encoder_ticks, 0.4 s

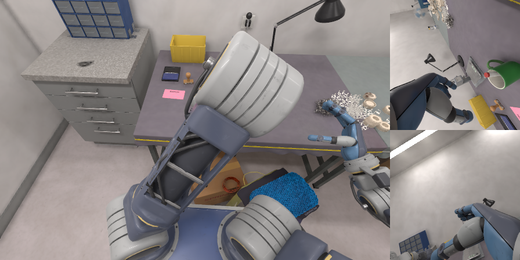R joints -44 -59 -102 143 71 54 -82, 450 -299 398, 50 87 4, 78 -46 42, 81, tips 13 -10 103, 18 89 104, 3 90 105, -11 90 102. L joints -65 33 -51 129 -10 -36 -34, 712 -25 252, 73 39 -56, -49 87 -2, 37, tips 12 -5 105, 12 -74 106, 5 -36 62, -9 -34 55. Torso joints 514. Camera 135 3 757, 60 4 -80, 6 -100 0
1547,1379,889,3671,2856,2661,1115,81,13,-10,103,18,89,104,3,90,105,-11,90,102,1311,2422,1469,3519,1932,1633,1663,37,12,-5,105,12,-74,106,5,-36,62,-9,-34,55,514

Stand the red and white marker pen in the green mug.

done
